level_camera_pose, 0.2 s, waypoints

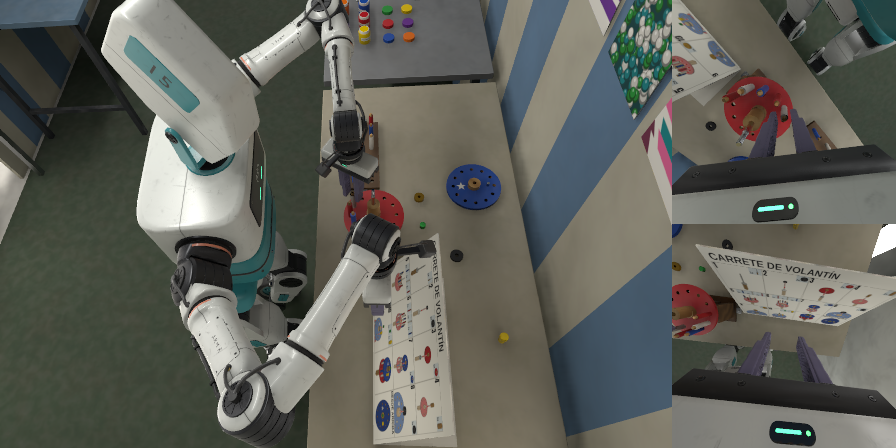R 8 911 339, 0 100 0, -4 0 -100, 48. L -42 1026 665, 0 100 0, -84 0 54, 25. Base. Camera 1226, -7 87 49, 100 8 0
R502728335500600500496500400048 L489756416500600500416500554025 B500500500

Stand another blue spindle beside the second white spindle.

L489751418
